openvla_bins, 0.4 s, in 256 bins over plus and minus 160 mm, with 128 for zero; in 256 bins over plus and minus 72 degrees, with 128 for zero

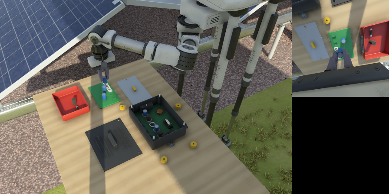R -194 -91 1206, 0 71 70, -87 34 -35, 18. Base. Camera 914, 0 -71 -70

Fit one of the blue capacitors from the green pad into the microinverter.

190 165 91 128 128 128 23 128 128 128
